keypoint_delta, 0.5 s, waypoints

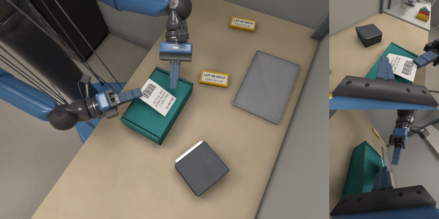R -125 554 286, 89 20 41, 29 -94 -18, 0. L -8 537 303, -9 53 -84, -99 0 11, 0. Base. Camera 679, -6 92 38, 100 7 0

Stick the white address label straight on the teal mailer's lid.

R500500499500500501500500502 L500500500500500500500500500 B500500500
